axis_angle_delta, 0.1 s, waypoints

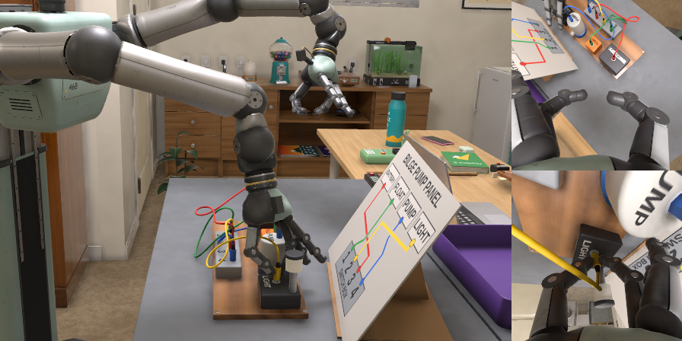R 713 -313 68, 28 -22 -94, 71 71 5, 5, tips 0 -13 143, 23 78 145, 0 9 146, -23 87 142. L 684 84 283, -8 -52 -85, -86 46 -20, 26, tips 0 23 128, 23 -103 129, 0 -21 131, -23 -101 131. Base. Camera 953 -1317 551, -26 92 -28, 96 28 3

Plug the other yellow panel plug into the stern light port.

right position: -0.1 0.0 0.2; rotation: -0.04 -0.51 -0.86 0.6; gripper: 0.0; thumb: 0.0 2.8 -1.6; index: 0.0 0.0 0.0; middle: 0.0 -4.3 -3.3; ring: 0.0 0.2 -0.1
left position: 0.0 0.0 0.0; rotation: -0.57 0.46 -0.68 0.6; gripper: 2.7; thumb: 0.0 0.0 0.0; index: 0.0 0.1 0.0; middle: 0.0 0.0 0.0; ring: 0.0 -0.3 -0.3
base: 0.0 0.0 0.0
